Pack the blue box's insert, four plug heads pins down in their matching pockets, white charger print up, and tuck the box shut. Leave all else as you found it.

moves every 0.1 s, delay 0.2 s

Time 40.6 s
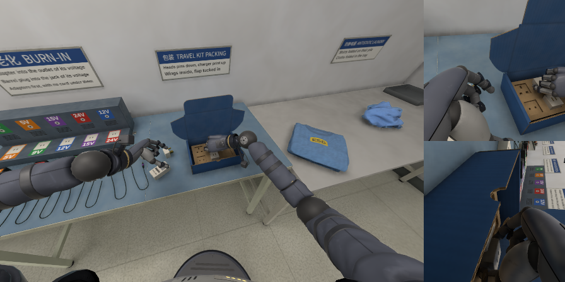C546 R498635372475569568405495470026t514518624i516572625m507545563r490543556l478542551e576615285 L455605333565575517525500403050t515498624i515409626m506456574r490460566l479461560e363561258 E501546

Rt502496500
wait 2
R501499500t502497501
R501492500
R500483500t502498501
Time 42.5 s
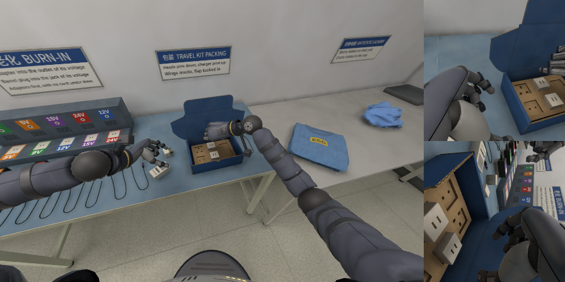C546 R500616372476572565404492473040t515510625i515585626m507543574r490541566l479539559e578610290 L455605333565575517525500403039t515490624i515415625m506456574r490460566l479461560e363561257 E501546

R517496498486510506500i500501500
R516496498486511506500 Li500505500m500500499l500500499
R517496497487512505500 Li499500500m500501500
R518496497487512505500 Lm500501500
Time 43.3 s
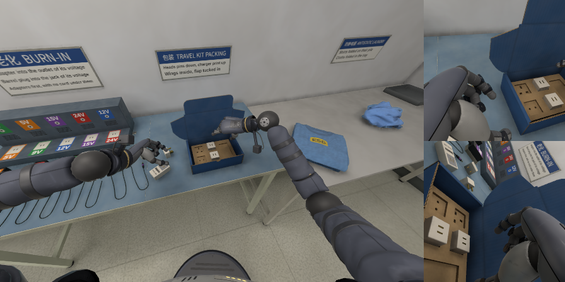C546 R514613369479588542405472511051t515502625i515592626m507543574r490541566l479539560e584610287 L455605333565575517525500403031t515485624i515421625m506457574r490460566l479461559e363561258 E501546

R520496497488513505500
R521496497488513506500
R521495497489513507500
R521496497489513507500
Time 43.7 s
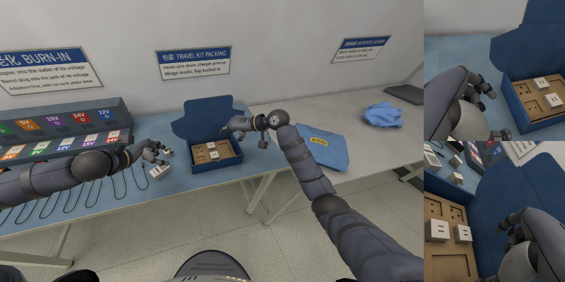C546 R522612367478593529412469535051t515502625i515592626m507543574r490541566l479539560e588610285 L455605333565575517525500403032t515485624i515421625m506456574r490460566l479461559e363561257 E501546

R521496497489513507500
R521496496489513507500
R521496496490513508500
R521497497490512509500
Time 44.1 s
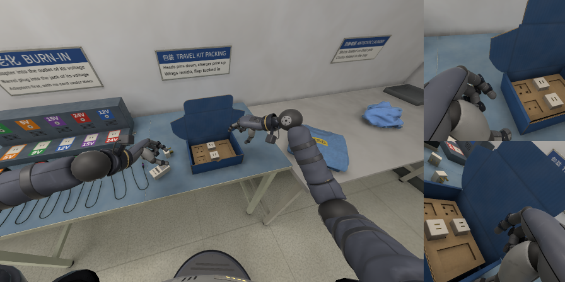C546 R531610365473594518424467556051t515502625i515592626m507543574r490541566l479539560e591611281 L455605333565575517525500403032t515485624i515421625m506456574r490460566l479461559e363561257 E501546

R520497497489512509500
R520496497488511509500
R519496497488511509500
R519497498488511509500
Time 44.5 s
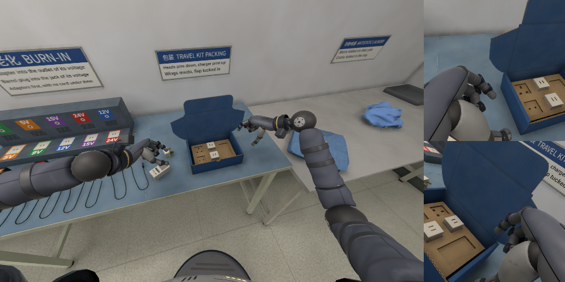C546 R540608363463592509440469574051t515502625i515592626m507543574r490541566l479539560e595612277 L455605333565575517525500403032t515485624i515421625m506456574r490460566l479461559e363561257 E501546

R518498498488510509500
R518498497487509509500
R518498498486509509500
R517497498486508508500e502498500
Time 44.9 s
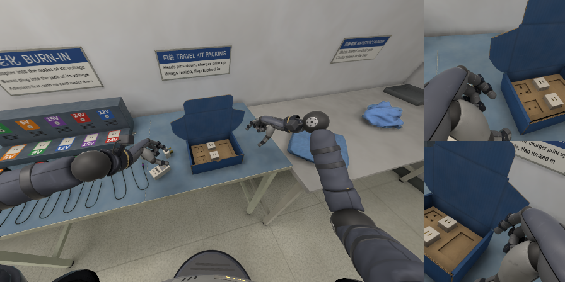C546 R547607362451587500457476587051t515502625i515592626m507543574r490541566l479539560e597612275 L455605333565575517525500403032t515485624i515421625m506456574r490460566l479461559e363561257 E501546

R516497498486507507500
R514498498486506507500
R512499499488505506500
R510499499491504504500
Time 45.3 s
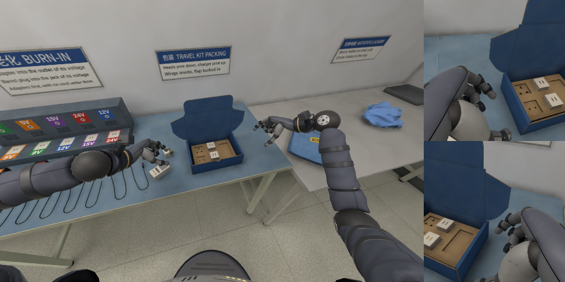C546 R554606360440579488469491595051t515502625i515592626m507543574r490541566l479539560e598611276 L455605333565575517525500403032t515485624i515421625m506456574r490460566l479461559e363561257 E501546

R506499499495502502500
hold
hold
hold
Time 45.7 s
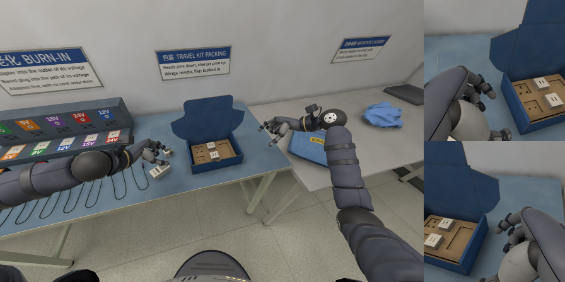C546 R557605360435574483474500597051t515502625i515592626m507543574r490541566l479539560e599610276 L455605333564575517525500403032t515485624i515421625m506456574r490460566l479461559e363561257 E501546

hold
L501500500499500499500
L502500501498500497500
L504501501497499495500
L505501502495498492500
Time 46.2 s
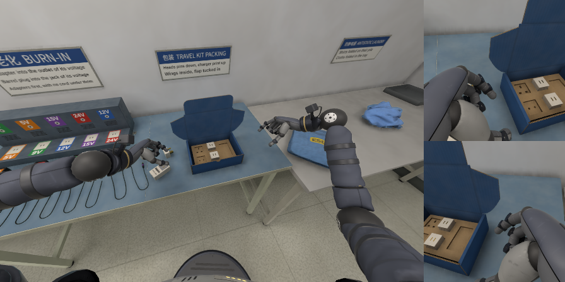C546 R557605360435574483474500597051t515502625i515592626m507543574r490541566l479539560e599610276 L456605333565574516525499403032t515485624i515421625m506456574r490460566l479461559e363562258 E501546

L507501503493498490500
L508500503492497488500
L509499504490496486500
L510498506489496484500
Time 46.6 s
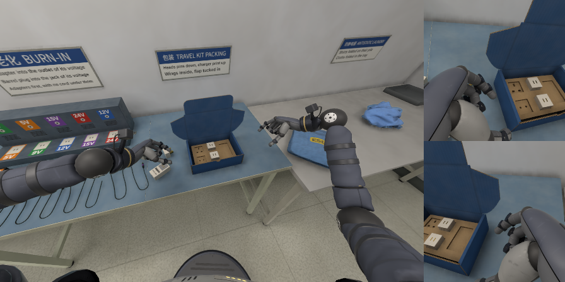C546 R557605360435574483474500597051t515502625i515592626m507543574r490541566l479539560e599610276 L459605334575565511527485405032t515485624i515421625m506456574r490460566l479461559e364563259 E501546

L512496508488495482500
L512495509486494479500
L512492511485493477500
L511490514484492475500
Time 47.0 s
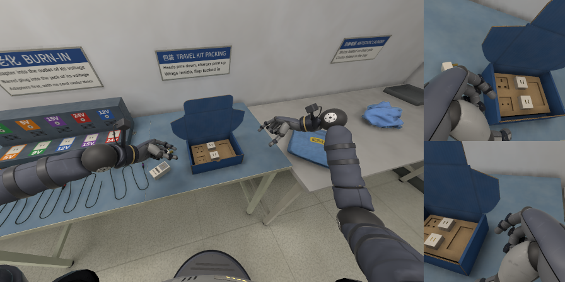C546 R557605360435574483474500597051t515502625i515592626m507543574r490541566l479539560e599610276 L464603337589544507527461412032t515485624i515421625m506456574r490460566l479461559e365565263 E501546

L510487518483490473500
L508485522482489471500
L505483525481488469500
L501481529480486467500e506514508
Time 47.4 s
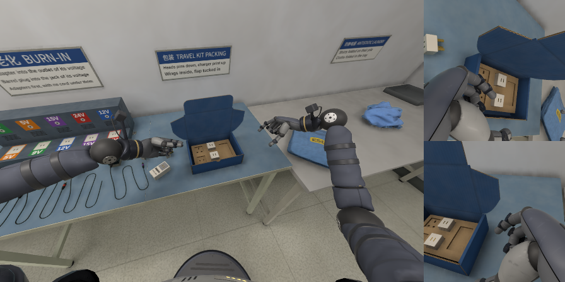C546 R557605360435574483474500597051t515502625i515592626m507543574r490541566l479539560e599610276 L469596345599509514516431429032t515485624i515421625m506456574r490460566l479461559e367568267 E501546

L496481534479484465500
L489483538479483463500
L483484542478482461500
L476488544477481460500
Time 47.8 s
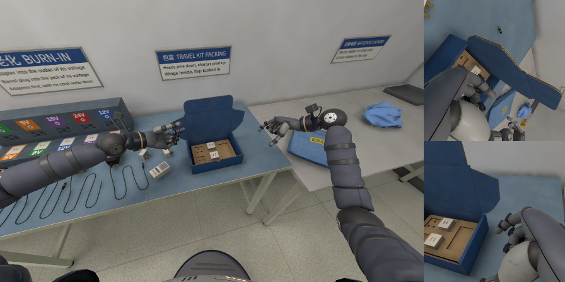C546 R557605360435574483474500597051t515502625i515592626m507543574r490541566l479539560e599610276 L467587360586468539487412455032t515485624i515421625m506456574r490460566l479461559e370574271 E501546

L469493546477479458500
L462498546478477457500
L455501545478476456500e509512508
L449502542480476455500
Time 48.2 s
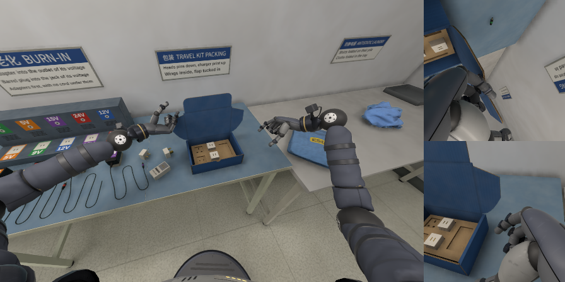C546 R557605360435574483474500597051t515502625i515592626m507543574r490541566l479539560e599610276 L453583381540447575444421474032t515485624i515421625m506456574r490460566l479461559e374580275 E501546

L445503536482474454500
L442501530484473454500e508511505
L441503523485473453500e508512504
L442510515485473452500e508512504
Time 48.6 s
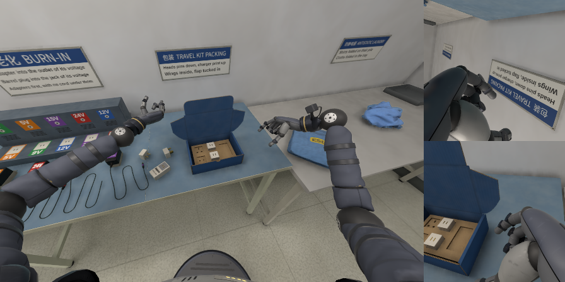C546 R557605360435574483474500597051t515502625i515592626m507543574r490541566l479539560e599610276 L427584398476465591415463463032t515485624i515421625m506456574r490460566l479461559e378586277 E501546

L446517508484473453500l500500501e508511503
L453526501483474454500e509511503
L460533495482475456500e508510503
L467537490481477458500e507509503
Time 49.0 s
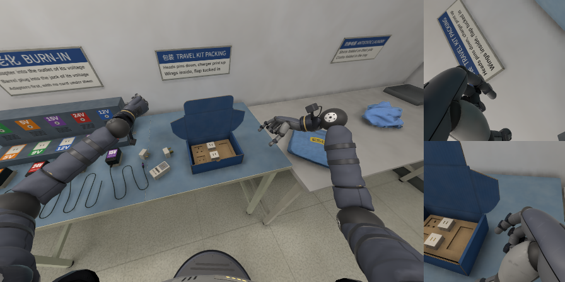C546 R557605360435574483474500597051t515502625i515592626m507543574r490541566l479539560e599610276 L402594402436520574426508433032t515485624i515421625m506456574r490460566l478461560e381591278 E501546

L473537487481480461500e506507502
L478537484480482465500e505505502
L483534482480485468500e504503502
L489529481481488469500e503501503
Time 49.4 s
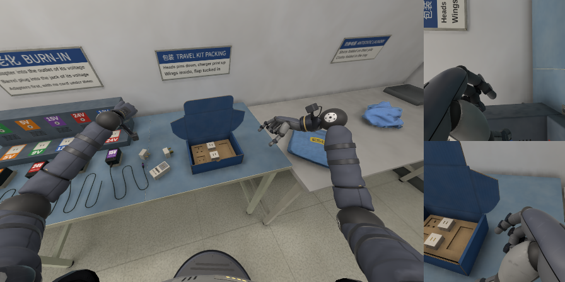C546 R557605360435574483474500597051t515502625i515592626m507543574r490541566l479539560e599610276 L390612395445573540460519410032t515485624i515421625m506456574r490460566l478461560e384594279 E501546

L494523480482491470500e502500502
L500518480483494471500e502501502
L506513481485496471500
L510507482487497472500
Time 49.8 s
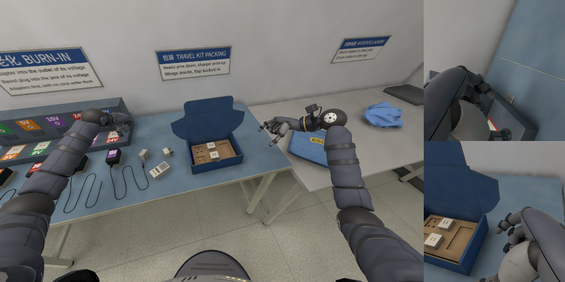C546 R557605360435574483474500597051t515502625i515592626m507543574r490541566l479539560e599610276 L388624386480597511479507402032t515485624i515421625m506456574r490460566l478461560e385594280 E501546

L512501484489499473500
L513498485490500475500
L512494486492501476500
L511491487494502477500
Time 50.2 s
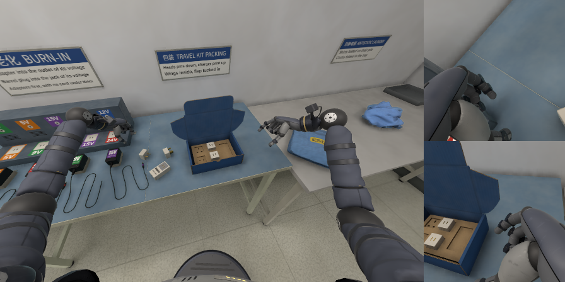C546 R557605360435574483474500597051t515502625i515592626m507543574r490541566l479539560e599610276 L395625378520598493482497402032t515485624i515421625m506456574r490460566l478461560e385595281 E501546

L510489489495503479500
L510488490496503481500
L508487491497503483500
L506488492498502485500e499499500
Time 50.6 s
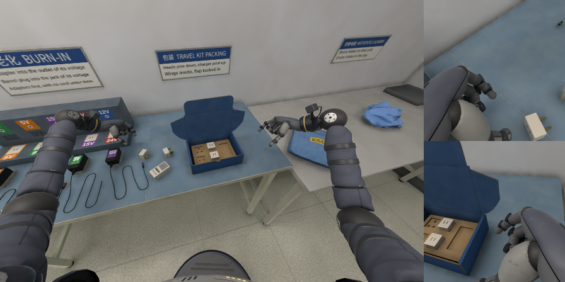C546 R557605360435574483474500597051t515502625i515592626m507543574r490541566l479539560e599610276 L401620373549586485477496403032t515485624i515421625m506456574r490460566l478461560e386595281 E501546

L505489494499502487500e498498500
L503491495499502490500
L502492496500502492500
L502494497500501494500
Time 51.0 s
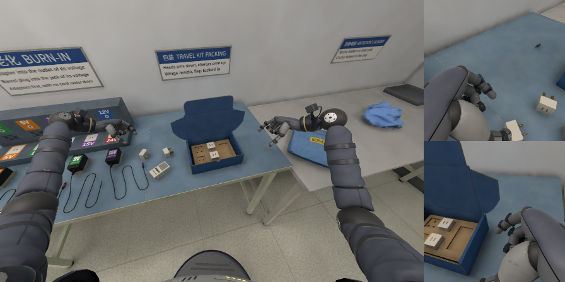C546 R557605360435574483474500597051t515502625i515592626m507543574r490541566l479539560e599610276 L403615370564575481474499404032t515485624i515421625m506456574r490460566l478461560e386595281 E501546

L501497498
L501498499500500499500
hold
hold
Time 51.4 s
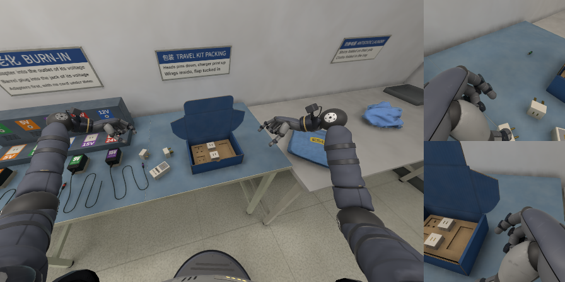C546 R557605360435574483474500597051t515502625i515592626m507543574r490541566l479539560e599610276 L404613369568571481473500404032t515485624i515421625m506456574r490460566l478461560e386595281 E501546

L499512500
L499524500
L500530500
L500528500
L501518500
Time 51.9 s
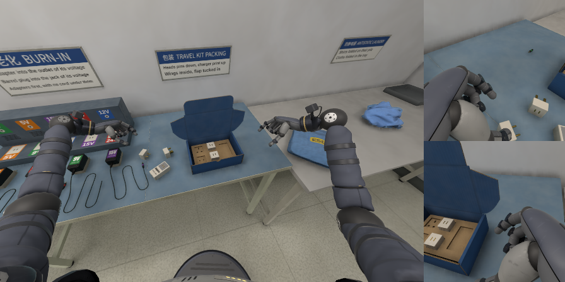C546 R557605360435574483474500597051t515502625i515592626m507543574r490541566l479539560e599610276 L404620369568571481473500404032t515485624i515421625m506456574r490460566l478461560e388597281 E501546

hold
L500500499500500500500
hold
hold
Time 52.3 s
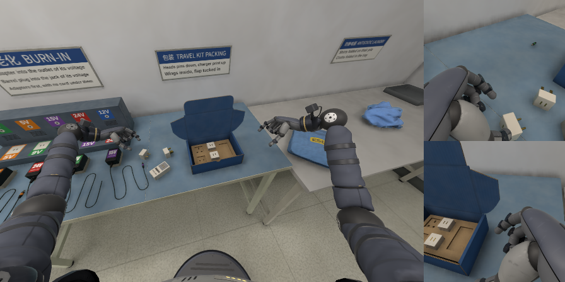C546 R557605360435574483474500597051t515502625i515592626m507543574r490541566l479539560e599610276 L404626369568571481473500404032t515485624i515421625m506456574r490460566l478461560e389599281 E501546

hold
L505511498500499500500
L511522495500498500500
L513527494500498500500
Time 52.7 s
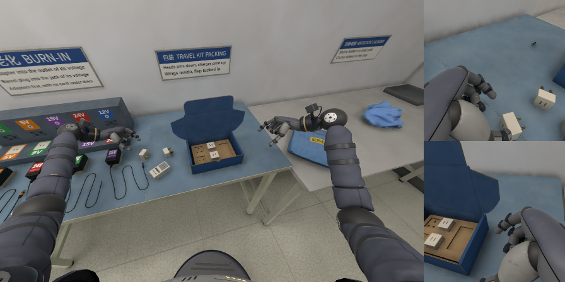C546 R557605360435574483474500597051t515502625i515592626m507543574r490541566l479539560e599610276 L405628368568571481473500404032t515485624i515421625m506456574r490460566l478461560e389600280 E501546

L512524496500498500500
L510520497
L507515498
L504508499
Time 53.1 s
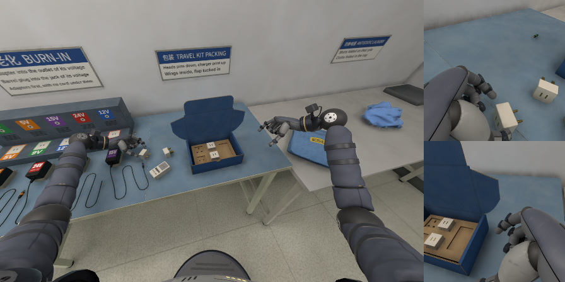C546 R557605360435574483474500597051t515502625i515592626m507543574r490541566l479539560e599610276 L409637367568571483476500403032t515485624i515421625m506456574r490460566l478461560e391604277 E501546

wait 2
L500500500
Lt500496500i500504500
Lt500495500i500505500
Li500505500
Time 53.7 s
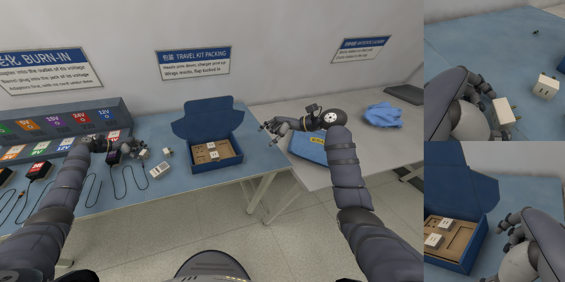C546 R557605360435574483474500597051t515502625i515592626m507543574r490541566l479539560e599610276 L411640366568571483476500403031t515485624i515422625m506456574r490460566l478461560e392606276 E501546

Lt500496500i500505500
Lt500496500i500504500
Li500504500
Ll501500499
Lt501491498i501510498m500500497r500500498l501500498
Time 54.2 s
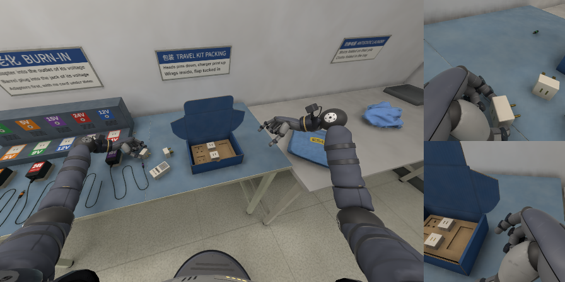C546 R557605360435574483474500597051t515502625i515592626m507543574r490541566l479539560e599610276 L411640366568571483476500403023t515480624i515428626m506456574r490460566l479461560e392606276 E501546

Lt501484496i502515496r500500497l501500497
Lt501484496i502516496m500500497r500500497
Lt501483496i502517496m500500497r500500497l501500497
Lm500500497r500500497
Lm500500497r500500497l500500498
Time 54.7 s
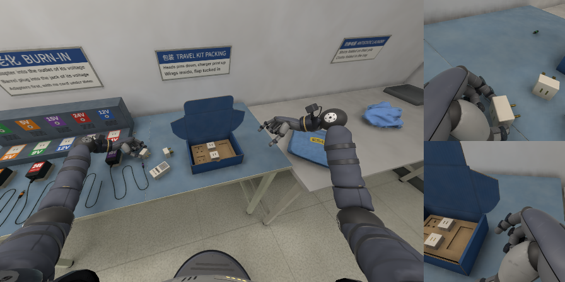C546 R557605360435574483474500597051t515502625i515592626m507543574r490541566l479539560e599610276 L411640366568571483476500403021t515478624i516429625m506456570r490460562l479461556e392606276 E501546

Lm500500497r500500497l500500498
hold
L500497500m500500497r500499497l500499498
L500486500501500500500
L501474499502501501500m500500497l500499498
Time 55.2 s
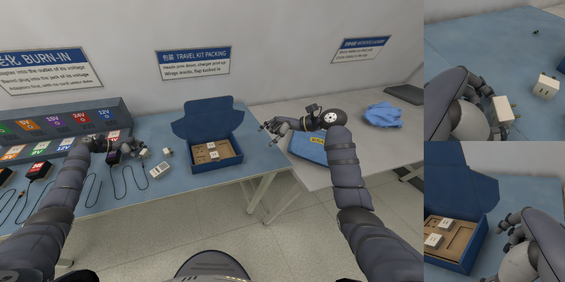C546 R557605360435574483474500597051t515502625i515592626m507543574r490541566l479539560e599610276 L411640366568571483476500403021t515478624i516429625m506456566r490460558l479460553e392606276 E501546

L507470497507504505500
L514471496512506509500m500499499r499499499l500499499
L521474495514507510500
L526477494514508510500e494501489
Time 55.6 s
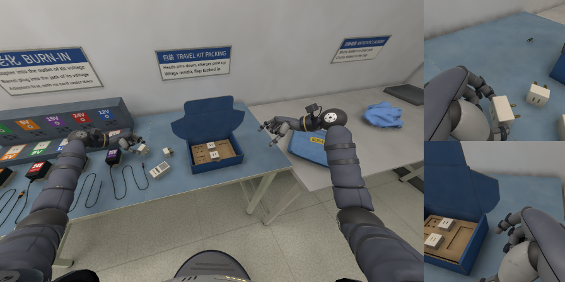C546 R557605360435574483474500597051t515502625i515592626m507543574r490541566l479539560e599610276 L413629365562577487471508405021t515478624i516429625m506456563r490459557l478459551e389606273 E501546

L529480494514509510500t502483497r500498499
L531482494514510511500
L534484493514510511500
L535485492513510510500
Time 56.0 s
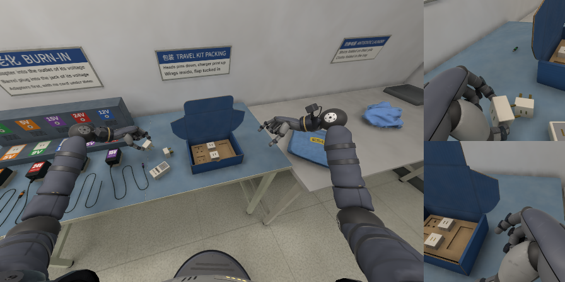C546 R557605360435574483474500597051t515502625i515592626m507543574r490541566l479539560e599610276 L425620363548588497456521413021t515478624i516429625m506455563r490457556l478459551e387606269 E501546

L536487492513510510500
L537488492513510510500
L537490491514510510500
L537491491514509510500
